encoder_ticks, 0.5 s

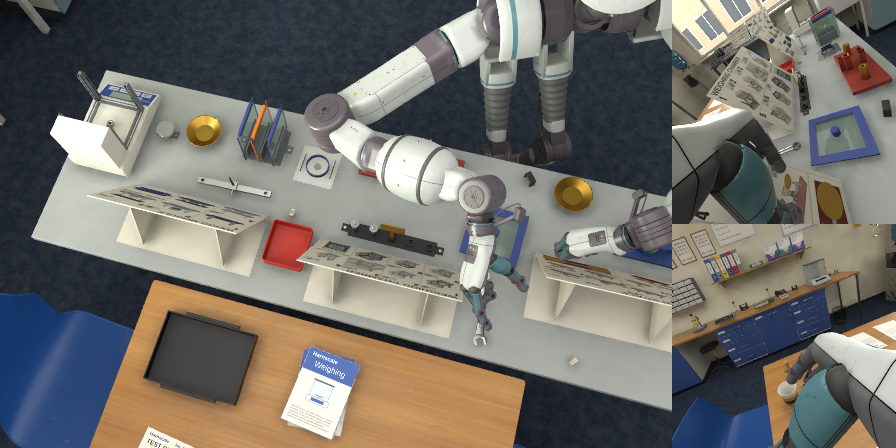R joints 85 71 -43 123 41 -73 119, 758 -355 408, 63 45 -64, 59 -81 1, 70, tips 22 -5 153, 21 115 155, 8 55 93. L joints 94 29 -68 107 89 -70 -24, 609 -98 191, -1 -1 -100, 10 100 -1, 27, tips 21 -25 153, 22 -91 155, 9 -54 92. Torso joints 441. Base. Camera 1074 -686 1933, -35 0 -94, 15 99 -6
3015,2858,1555,3452,2520,1213,3398,70,22,-5,153,21,115,155,8,55,93,3122,2378,1270,3264,3060,1247,1773,27,21,-25,153,22,-91,155,9,-54,92,441,0,0,2048

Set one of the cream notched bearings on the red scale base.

3027,2825,1505,3305,2821,1415,2880,42,22,15,153,21,96,155,8,55,93,3121,2378,1269,3263,3059,1247,1772,27,21,-25,153,22,-90,155,9,-54,92,442,0,0,2048
